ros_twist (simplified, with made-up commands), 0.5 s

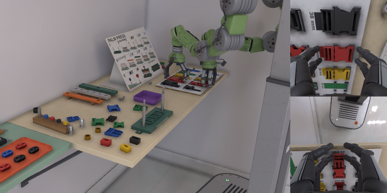R 311 -81 30, -7 -1 -100, -18 98 0, 26, tips 18 -21 147, 18 21 147, -18 21 146, -18 -21 146. L 505 -45 31, 0 0 -100, 98 19 0, 93, tips 18 54 147, 18 -55 147, -18 -55 147, -18 55 147. Base. Camera -516 1560 657, 57 -74 -37, -78 -62 4

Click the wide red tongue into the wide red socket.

right_twist: {linear: {x: 0.027, y: 0.004, z: -0.009}, angular: {x: 0.00, y: 0.00, z: 0.00}}
right_gripper: {position: 0.026}
right_thumb: {thumb_x: 0.000, thumb_y: 0.000, thumb_z: 0.000}
right_index: {index_x: 0.000, index_y: 0.000, index_z: 0.000}
right_middle: {middle_x: 0.000, middle_y: 0.002, middle_z: 0.000}
right_ring: {ring_x: 0.000, ring_y: -0.002, ring_z: 0.000}
left_twist: {linear: {x: 0.000, y: 0.001, z: -0.010}, angular: {x: 0.00, y: 0.00, z: 0.00}}
left_gripper: {position: 0.063}
left_thumb: {thumb_x: 0.000, thumb_y: -0.027, thumb_z: 0.000}
left_index: {index_x: 0.000, index_y: 0.055, index_z: -0.006}
left_middle: {middle_x: 0.000, middle_y: 0.057, middle_z: -0.006}
left_ring: {ring_x: 0.000, ring_y: -0.057, ring_z: -0.006}
cmd_vel: {linear: {x: 0.000, y: 0.000}, angular: {z: 0.000}}
